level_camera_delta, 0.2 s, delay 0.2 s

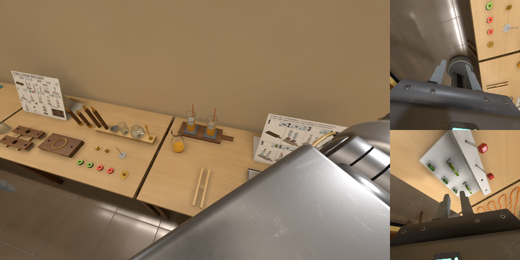R 652 718 73, 34 94 -8, 59 -15 79, 24. L -568 451 122, 0 100 0, 71 0 71, 42. Base. Head -30 51. Camera 834, 0 78 63, 100 0 0

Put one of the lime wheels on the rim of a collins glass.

R571518502482465496500 L500500500
